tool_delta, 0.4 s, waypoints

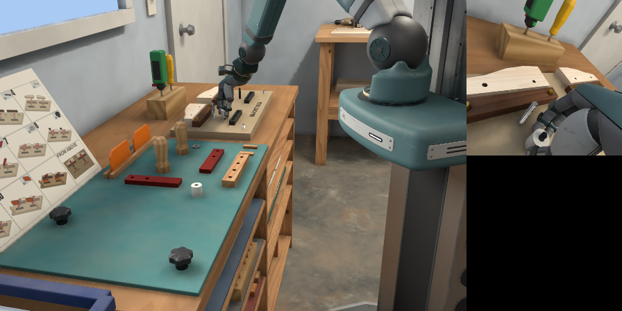R -41 433 1386, -15 99 -8, -38 2 93, 16, tips 15 30 124, 24 61 125, 7 61 125. Base. Camera 1284, -1 39 92, 100 3 0

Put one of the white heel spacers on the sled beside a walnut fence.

R499500505500500500485t501511497i499495498m500494498
